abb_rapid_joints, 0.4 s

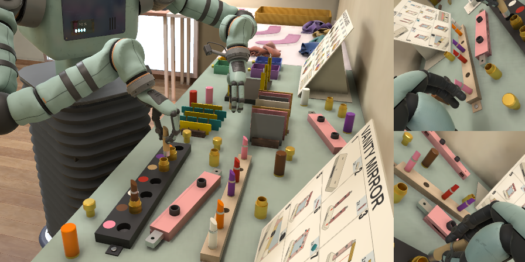R joints 49 28 -43 115 60 -109 81, 479 -35 112, 1 0 -100, 94 34 1, 7, tips 13 28 104, 20 47 105, 5 49 105. L joints 33 66 -30 126 78 -76 45, 449 213 122, 0 0 -100, -83 55 0, 49, tips 13 -9 104, 20 -70 105, 5 -70 106. Torso joints 221. Base. Camera 1133 -500 513, -69 58 -43, 64 77 1
T_ROB_R: MoveAbsJ [49.2,28.3,-43.2,114.9,60.0,-108.9,80.9], vmax, fine, tool0;
T_ROB_R: g_MoveTo 7.5;
T_ROB_R: Set_thumb [13.0,28.1,104.2];
T_ROB_R: Set_index [20.4,47.4,105.4];
T_ROB_R: Set_middle [5.2,48.8,105.4];
T_ROB_L: MoveAbsJ [33.5,65.9,-29.5,126.1,77.6,-75.6,44.8], vmax, fine, tool0;
T_ROB_L: g_MoveTo 48.7;
T_ROB_L: Set_thumb [12.7,-8.5,104.3];
T_ROB_L: Set_index [20.4,-69.8,105.3];
T_ROB_L: Set_middle [4.9,-69.8,105.7];
Set_torso [221.5];
Set_base [0.0,0.0,0.0];

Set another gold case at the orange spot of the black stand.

T_ROB_R: MoveAbsJ [48.2,28.2,-43.9,116.7,60.3,-110.7,82.7], vmax, fine, tool0;
T_ROB_R: g_MoveTo 0.0;
T_ROB_R: Set_thumb [13.8,39.0,100.2];
T_ROB_R: Set_index [18.8,41.7,103.4];
T_ROB_R: Set_middle [5.0,43.1,103.1];
T_ROB_L: MoveAbsJ [20.7,77.4,-17.9,122.2,80.6,-66.2,41.2], vmax, fine, tool0;
T_ROB_L: g_MoveTo 49.3;
T_ROB_L: Set_thumb [12.8,-8.0,104.1];
T_ROB_L: Set_index [20.4,-69.1,105.3];
T_ROB_L: Set_middle [4.9,-69.2,105.2];
